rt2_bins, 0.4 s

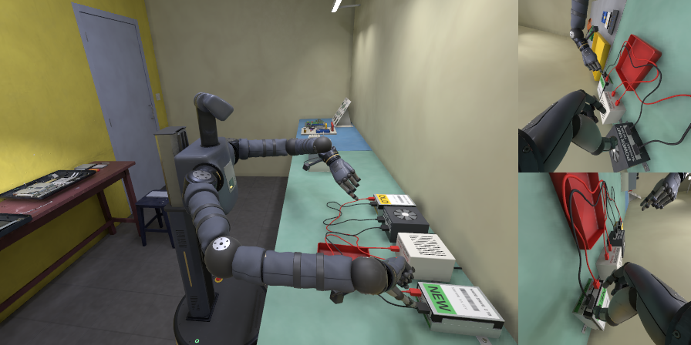R 668 -461 83, 70 -3 -71, 8 100 4, 24, tips 14 20 124, 15 74 125, 7 43 74, -10 41 66, -21 39 60. L 608 -85 174, 62 -5 -78, 2 100 -5, 32, tips 15 -14 125, 15 -79 125, 6 -43 74, -10 -41 66, -22 -39 60. Base. Camera 392 -987 627, -14 92 -37, 99 12 -6

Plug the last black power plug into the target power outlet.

0 94 115 177 124 147 130 171 129 128 128 128 128 128 128 128 128 128 128 128 128 128 128 112 136 141 134 139 125 169 128 128 128 128 128 128 128 128 128 128 128 128 128 128 128 128 128 128
